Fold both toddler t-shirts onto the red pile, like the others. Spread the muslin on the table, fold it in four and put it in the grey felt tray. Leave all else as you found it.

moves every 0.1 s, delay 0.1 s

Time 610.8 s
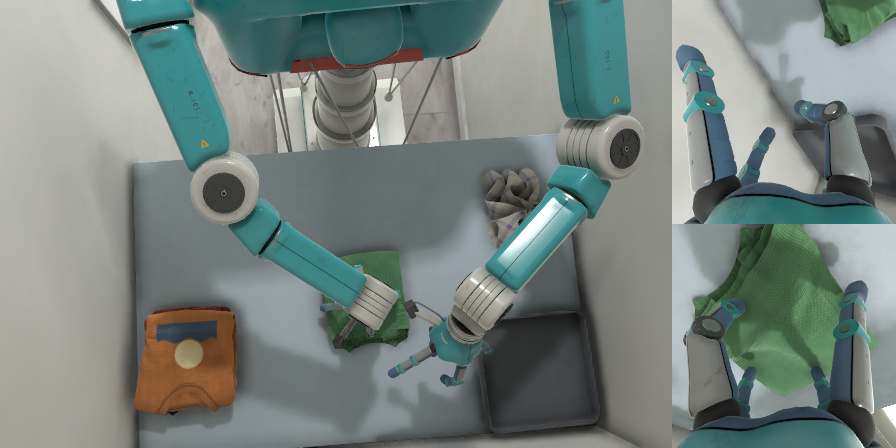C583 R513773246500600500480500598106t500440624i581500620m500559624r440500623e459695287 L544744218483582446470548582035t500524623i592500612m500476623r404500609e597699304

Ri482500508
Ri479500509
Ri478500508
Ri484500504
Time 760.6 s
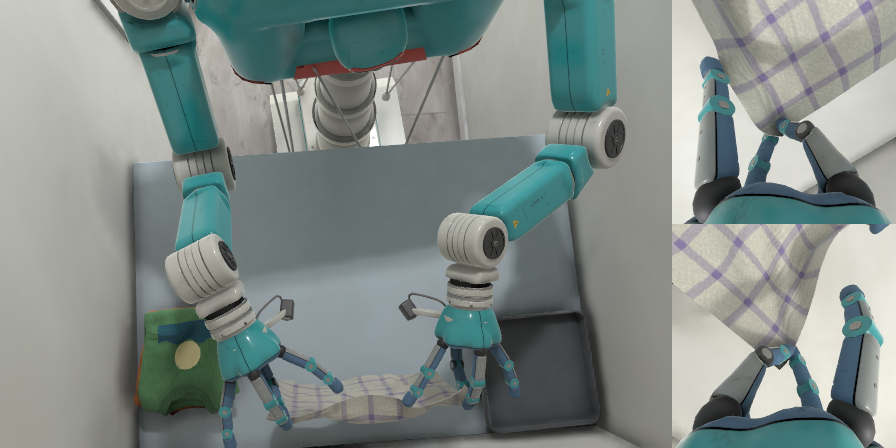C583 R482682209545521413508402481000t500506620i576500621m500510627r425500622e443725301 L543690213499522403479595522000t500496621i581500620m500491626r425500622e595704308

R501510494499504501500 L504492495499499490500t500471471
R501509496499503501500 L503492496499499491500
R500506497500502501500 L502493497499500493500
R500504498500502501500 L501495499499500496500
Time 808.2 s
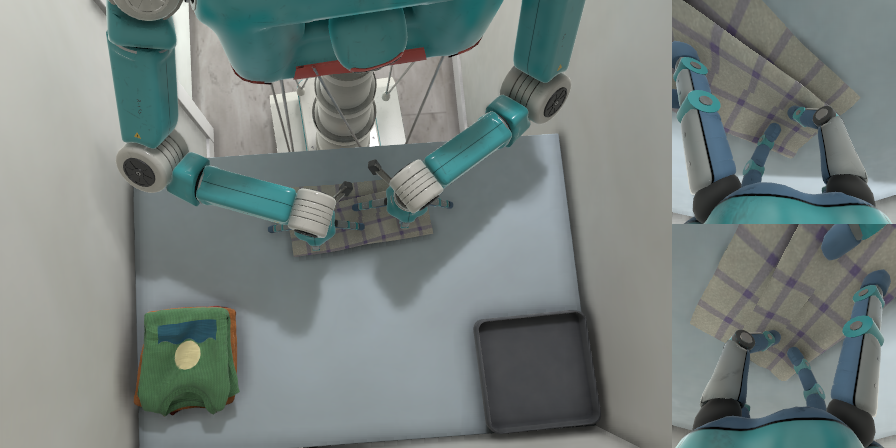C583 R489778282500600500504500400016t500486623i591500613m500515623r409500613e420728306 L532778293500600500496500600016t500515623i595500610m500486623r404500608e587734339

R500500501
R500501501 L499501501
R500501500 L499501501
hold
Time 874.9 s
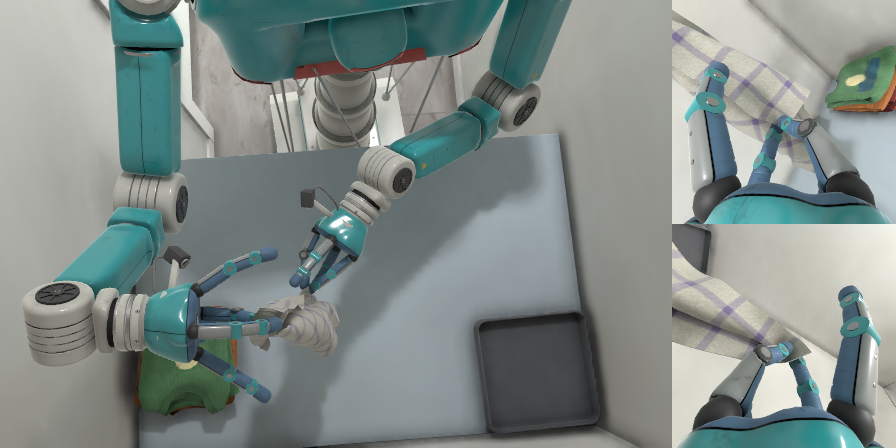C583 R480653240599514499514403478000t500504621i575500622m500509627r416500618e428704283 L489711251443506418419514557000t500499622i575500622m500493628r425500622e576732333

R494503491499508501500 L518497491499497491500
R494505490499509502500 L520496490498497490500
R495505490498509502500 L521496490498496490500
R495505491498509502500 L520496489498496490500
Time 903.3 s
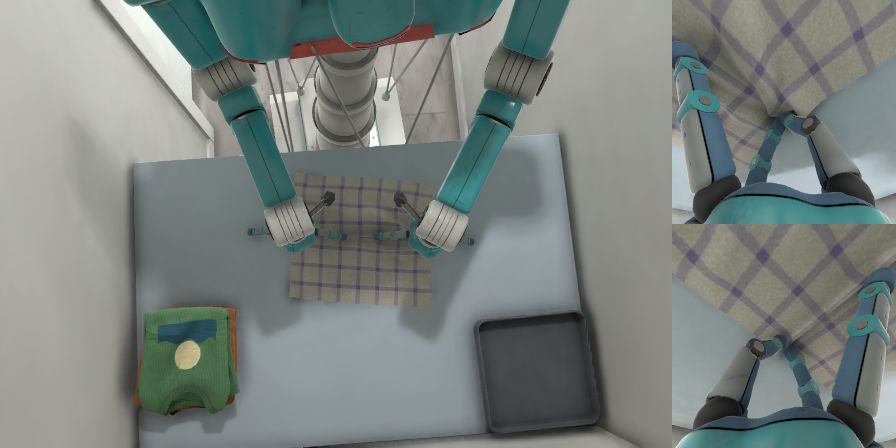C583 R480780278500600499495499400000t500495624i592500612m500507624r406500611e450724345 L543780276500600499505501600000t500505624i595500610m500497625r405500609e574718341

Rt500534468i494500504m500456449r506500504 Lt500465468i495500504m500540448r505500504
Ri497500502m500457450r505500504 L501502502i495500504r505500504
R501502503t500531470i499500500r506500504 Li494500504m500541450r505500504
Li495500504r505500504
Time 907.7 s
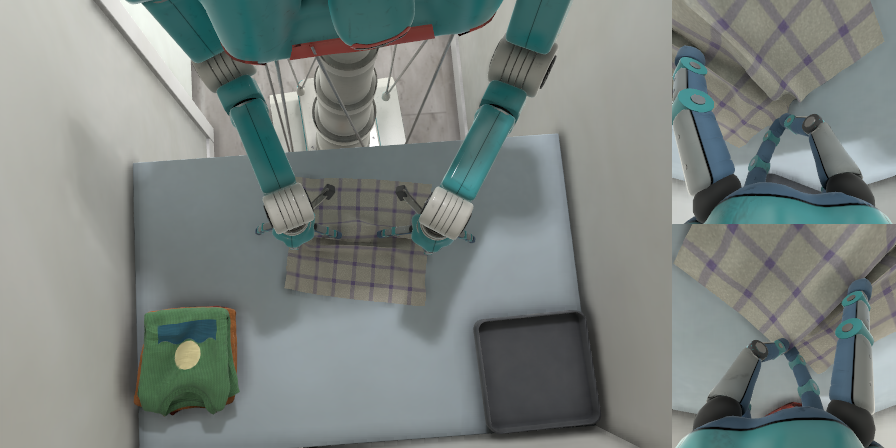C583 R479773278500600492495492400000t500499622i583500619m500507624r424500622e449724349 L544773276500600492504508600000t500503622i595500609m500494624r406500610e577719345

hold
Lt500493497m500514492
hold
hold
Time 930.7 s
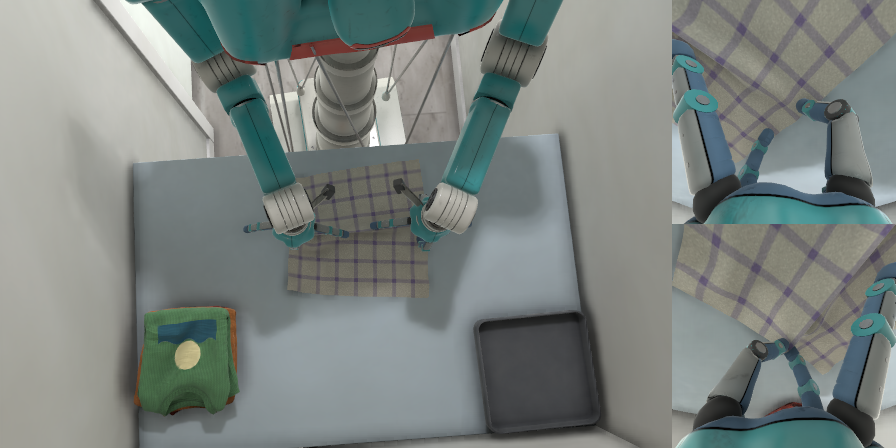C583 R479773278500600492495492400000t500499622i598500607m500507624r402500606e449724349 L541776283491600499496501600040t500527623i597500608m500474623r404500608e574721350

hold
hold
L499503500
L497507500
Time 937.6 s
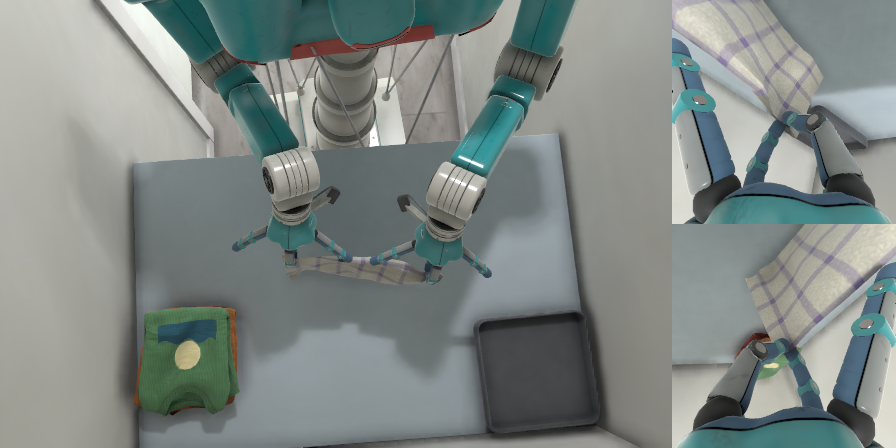C583 R480740263495585448491447416000t500499622i598500607m500507624r402500606e449724349 L540740257495585448509552585000t500506623i599500606m500493622r402500607e579718343

R500495495497502500500 L499495491496502500500
R500497498498501500500 L500497495
hold
R500499501
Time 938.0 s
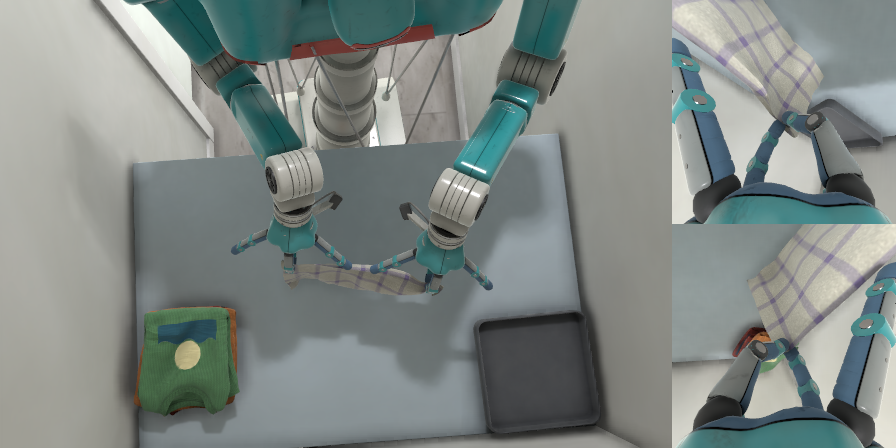C583 R480738262493583444489444418000t500499622i598500607m500507624r402500606e449724348 L540739253493583444511556582000t500506623i599500606m500493622r402500607e579717341

hold
hold
hold
hold
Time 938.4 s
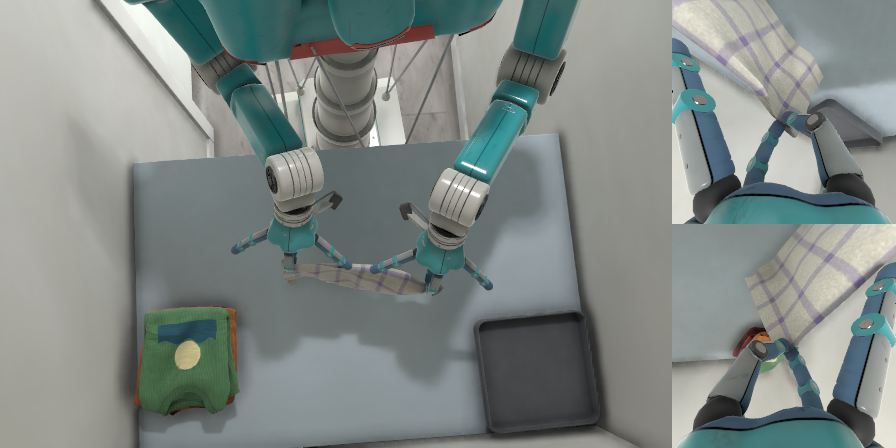C583 R480738262493583444489444418000t500499622i598500607m500507624r402500606e449724348 L540738253493583444511556582000t500506623i599500606m500493622r402500607e580717341

L500499502
hold
hold
hold
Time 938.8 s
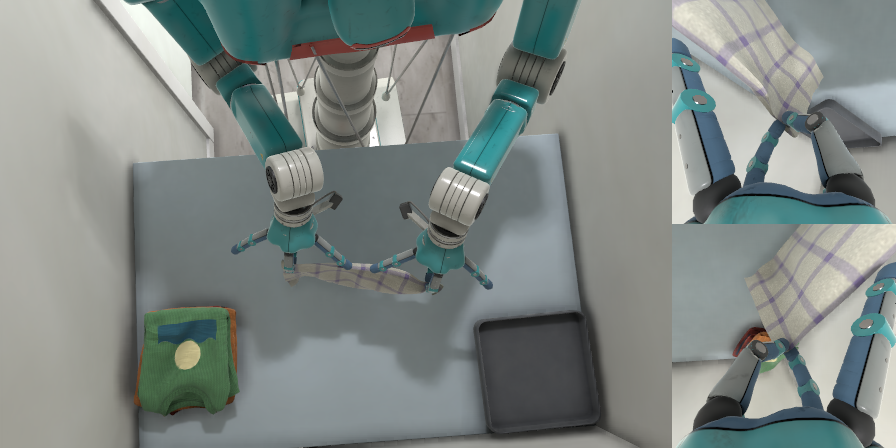C583 R480738262493583444489444418000t500499622i598500607m500507624r402500606e449724348 L540739253493583444511556582000t500506623i599500606m500493622r402500607e580718341

hold
hold
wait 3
R500502501 L500502502
R500506503 L500506503
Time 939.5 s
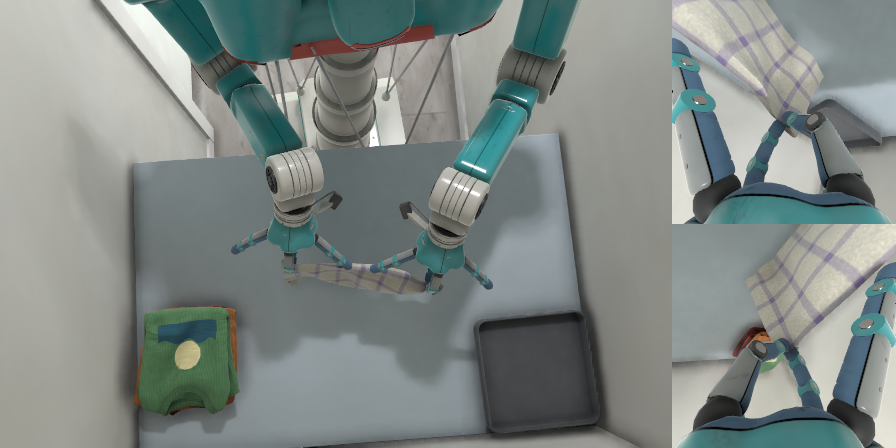C583 R480739262493583444489444418000t500499622i598500607m500507624r402500606e449724349 L540739254493583444511556582000t500506623i599500606m500493622r402500607e580718342

R500511506 L501511505500501501500
R500514509 L502513507
R501516511501500500500 L502515511
R502517513 L502516514501500500500
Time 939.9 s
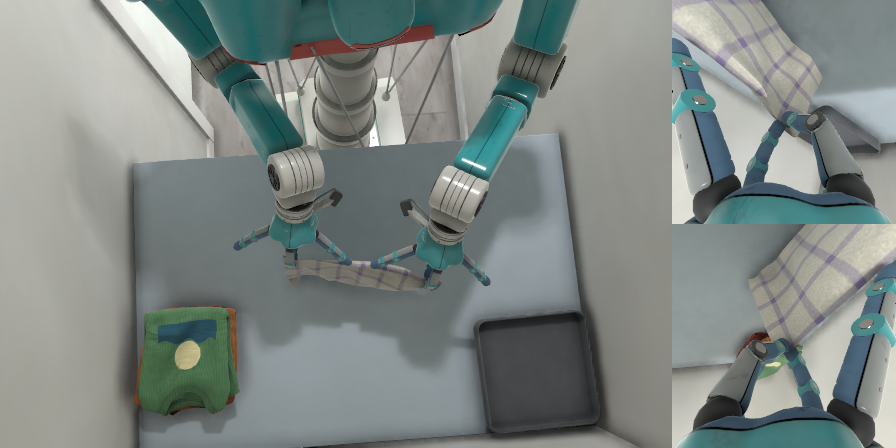C583 R480745265493583445489444418000t500499622i598500607m500507624r402500606e448725353 L540745257492583445511556582000t500506623i599500606m500493622r402500607e581720346

R502517516 L502516516
R502515518 L502515517
R503514519501500500500 L502515519
R503514520 L503514519501500500500
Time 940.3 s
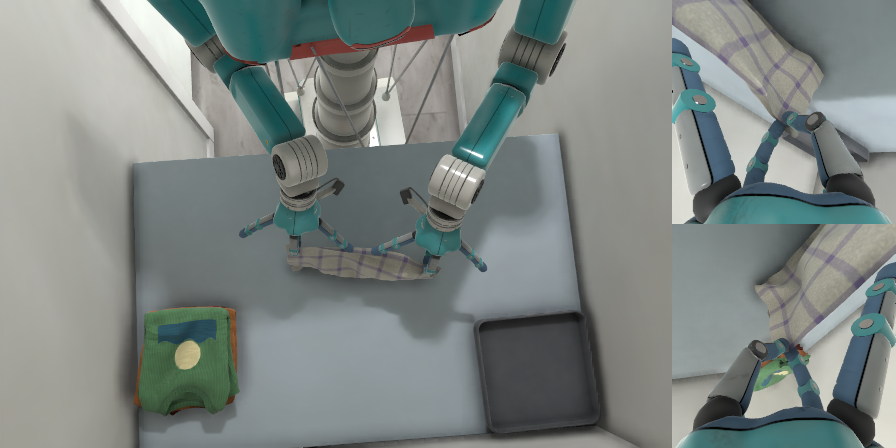C583 R481752272493584446489445417000t500499622i598500607m500507624r402500606e446725360 L541752264492583445511555583000t500506623i599500606m500493622r402500607e582722354

R503514519e493499515 L503514519
R502515519501500500500 L502514519
R502515519 L502515519501500499500
R502514519501500499500 L503515518
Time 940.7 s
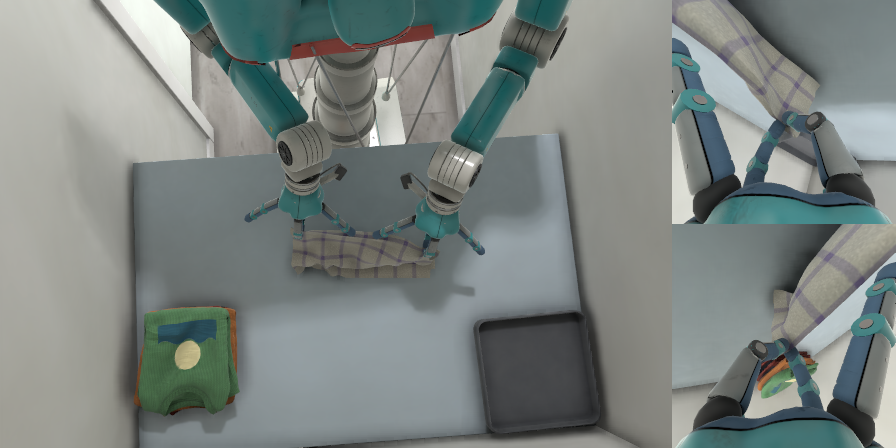C583 R482759280493584447489446417000t500499622i598500607m500507624r402500606e444724367 L542759272492584447512554583000t500506623i599500606m500493622r402500607e584724362

R503514518501500499500 L502514518501500500500
R502514518502500500500 L502514519502500500500
R502514519 L502514519
R502514519501500500500 L503514519501500500500
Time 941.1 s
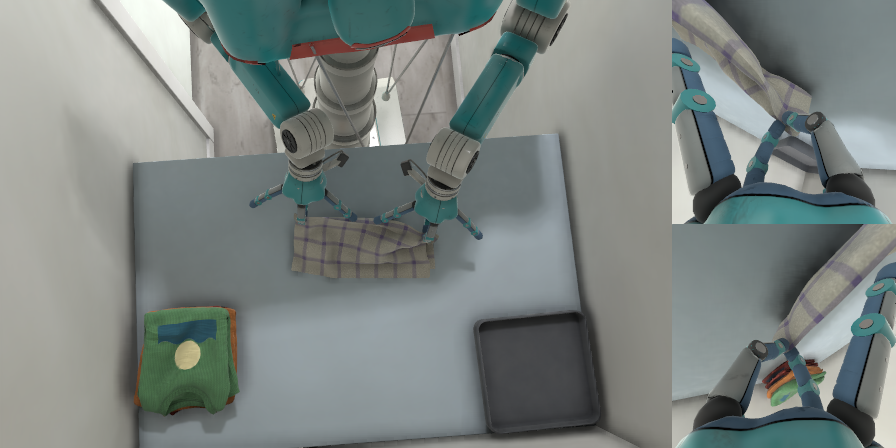C583 R483766288493585448489448415000t500499622i598500607m500507624r402500606e442723373 L543766280493585448512552584000t500506623i599500606m500493622r402500607e585724369

R503513519501500500500 L503513519501500500500
R503512519502500500500 L502512519502500500500
R502512520 L502512519e506500514
R503512519501500499500 L503512519501500500500
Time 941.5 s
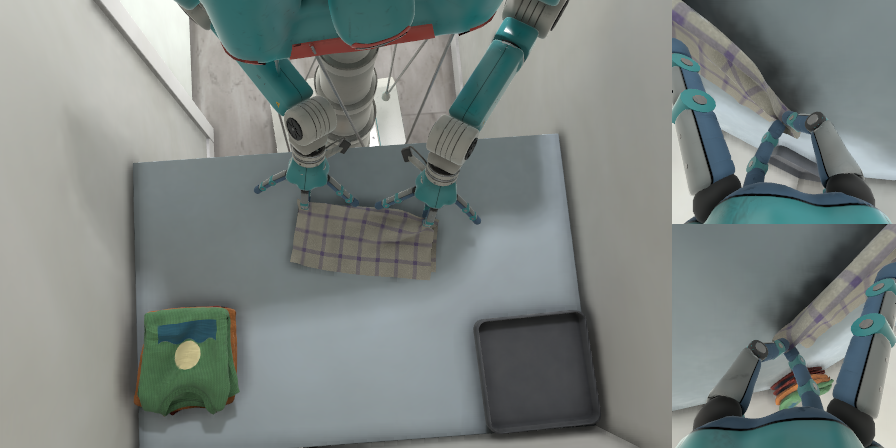C583 R484772296493586450489450414000t500499622i598500607m500507624r402500606e441722379 L544772288493586450512551585000t500506623i599500606m500493622r402500607e587725376

R503511518502500499500 L503511519502500500500
R502509517 L502509516
R501506513501500500500 L502507512501500499500
R501504508 L502504508
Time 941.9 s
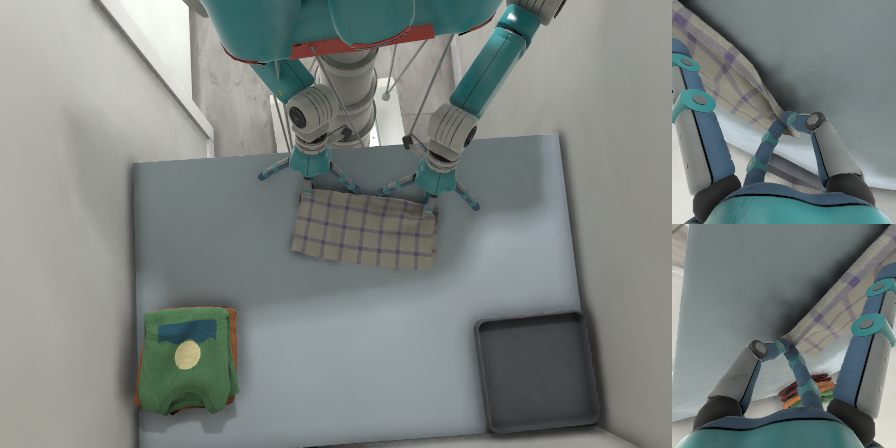C583 R485776303494587452488451413000t500499622i598500607m500507624r402500606e441720383 L546777295493587452512549586000t500506623i599500606m500493622r402500607e588724382

R501502504 L501501504
hold
L499499500
hold
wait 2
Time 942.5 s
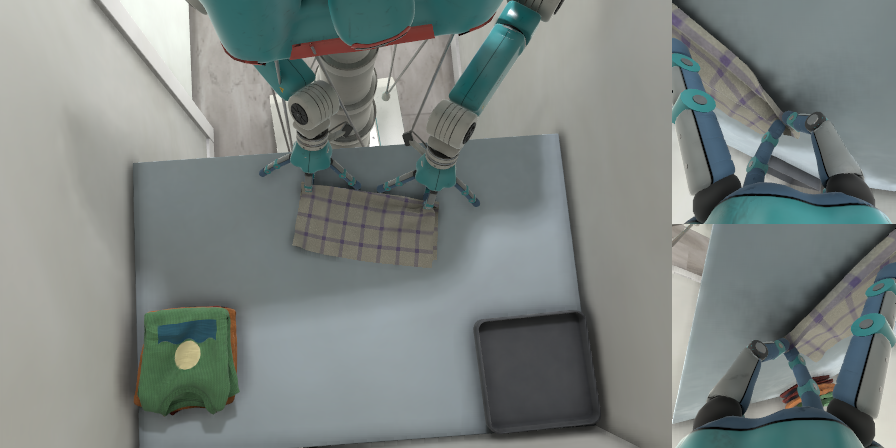C583 R485777304494587452488451413000t500499622i598500607m500507624r402500606e441720384 L546777296493587452512549587000t500506623i599500606m500493622r402500607e588724383

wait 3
Rt500505494i499500501m500478483r502500502 Lt500511501i498500502m500490501r502500502
Rt500478501m500510497 Lt500517500m500484500
Rt500474500m500518497 Lt500517500m500483501
Rt500474500m500520497 Lt500507500m500492501
Rt500492500m500512501 Lt500500501
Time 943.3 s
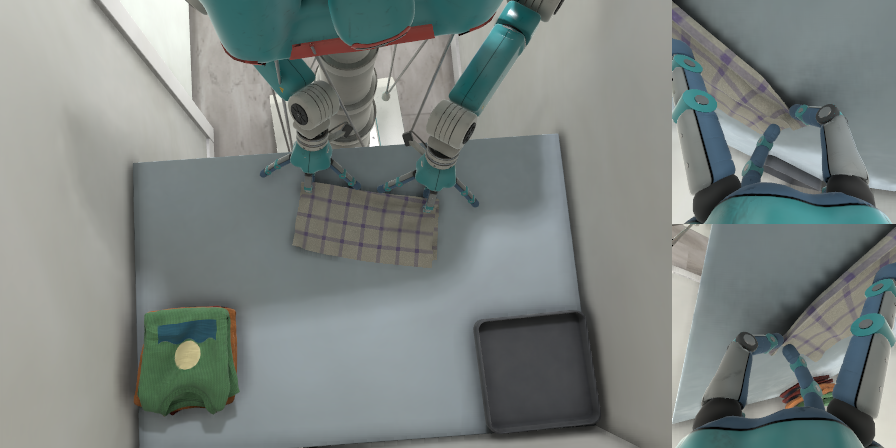C583 R485777304494587452488451413021t500479622i597500608m500514621r404500608e441720384 L546777296493587452512549587029t500522623i597500608m500480623r404500608e588724383

Rt500503501m500502502 Lt500497500m500501500
Rt500508501 Lt500498500
Lm500501500
hold
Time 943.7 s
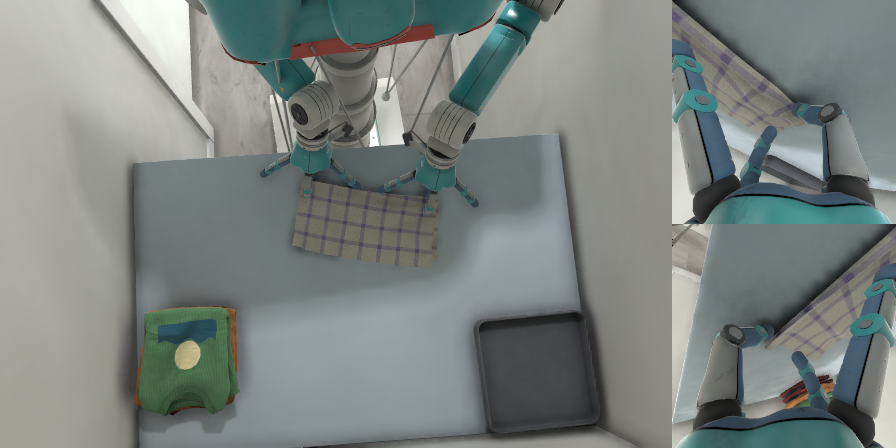C583 R485777304494587452488452413029t500479623i597500608m500521623r404500608e441720384 L546777296493587452512549587027t500520623i597500608m500479623r404500608e588724383

hold
hold
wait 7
R500497506502500500500 L501497505502500500500
R501495511504500500500 L501495510505499500500
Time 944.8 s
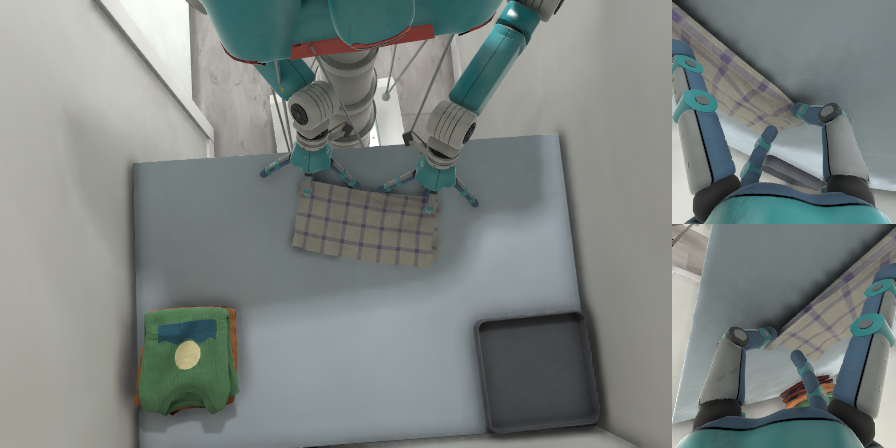C583 R485777305494588453488452413026t500480623i597500608m500520623r404500608e441720384 L546777297493588453512548587026t500520623i597500608m500480623r404500608e588724383

R500490509505496500500e496500501 L500490511506497500500
R498485504506492501500e491502496 L497484508506495501500
R496481499506488501500 L493480505506493502500
R495479497506486502500 L490480503505492502500
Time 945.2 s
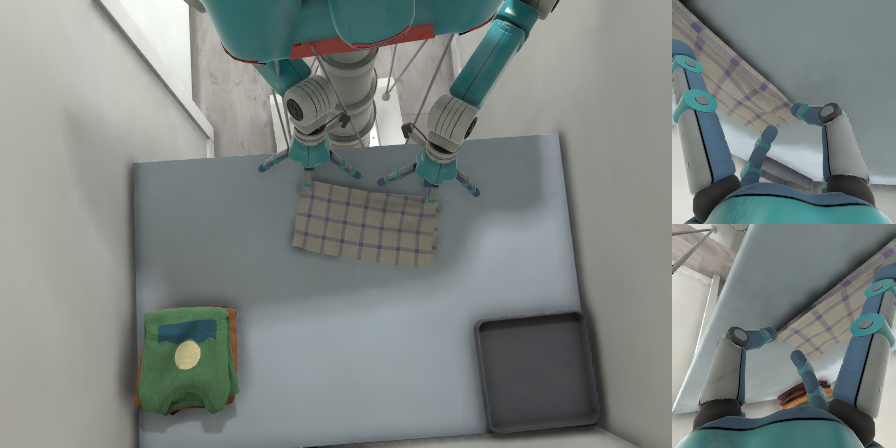C583 R485771307498592460499460408026t500480623i597500608m500520623r404500608e438720383 L545771300495592460505540592026t500520623i597500608m500480623r404500608e585725383

R495485496505485502500 L490485503504491502500
R496492495505484502500 L491491502504491502500
R497495492504484502500 L492495502504491502500
R497496488504484502500 L492496501503491503500
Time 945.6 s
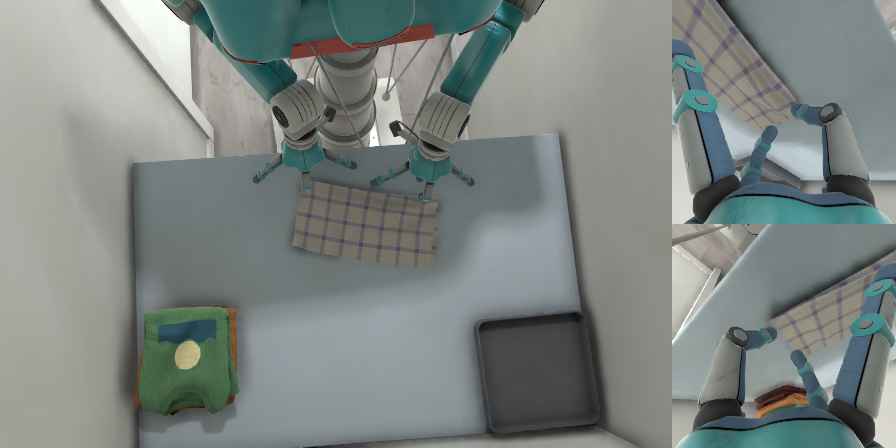C583 R483767305503594466522467408026t500480623i597500608m500520623r404500608e433722377 L541767302497594466492534594026t500520623i597500608m500480623r404500608e578725383

R497496485504485502500 L492496501503491503500
R498496483504485502500 L492496501503491503500
R498498481505484502500 L492497501503491503500
R499498479505484502500 L492498501503491503500
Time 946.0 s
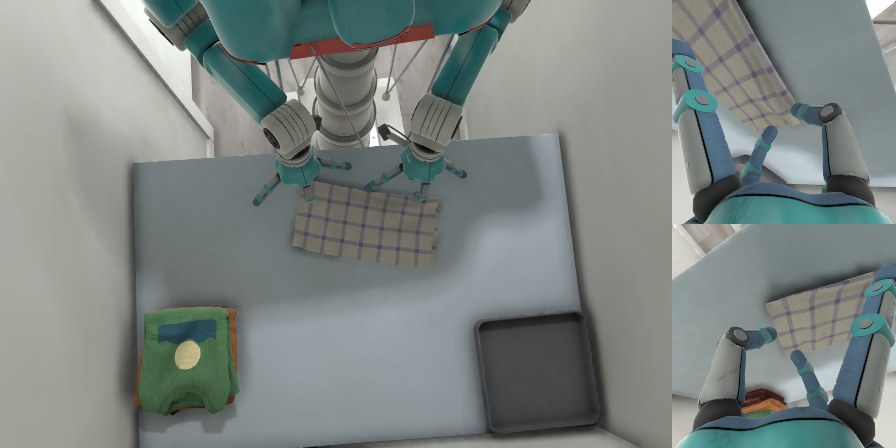C583 R482766298507596474544473414026t500480623i597500608m500520623r404500608e430725365 L537766302496595469477529593026t500520623i597500608m500480623r404500608e571725382

R499498476504485502500 L493498501503491502500
R499498474504485502500 L493498501503491502500
R500498474504486502500 L493498501502492503500
R501498476504487501500 L495498500502493502500
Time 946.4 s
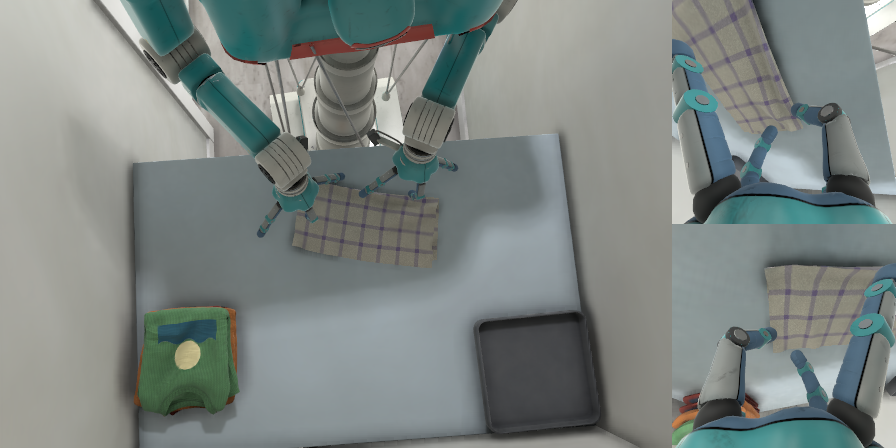C583 R482766288509598482563480425026t500480623i597500608m500520623r404500608e428725350 L534766302496596473464524590026t500520623i597500608m500480623r404500608e565725382

R501498481503490501500 L497498500502494502500
R500499487501494501500 L497499500501496501500
R500499494500497500500
R500499499500499500500 L499499500500500500500
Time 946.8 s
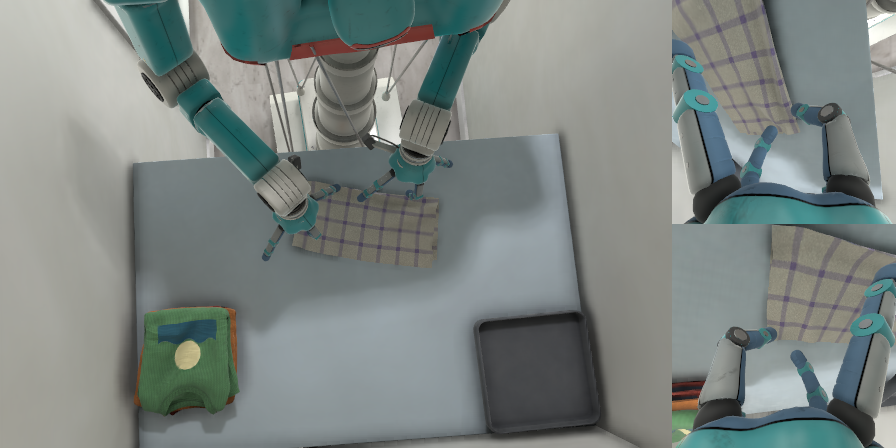C583 R483766282510598486571483432026t500480623i597500608m500520623r404500608e428725343 L533766302496597475458522588026t500520623i597500608m500480623r404500608e563725382

R500498500
hold
Le505501498
Le519503491
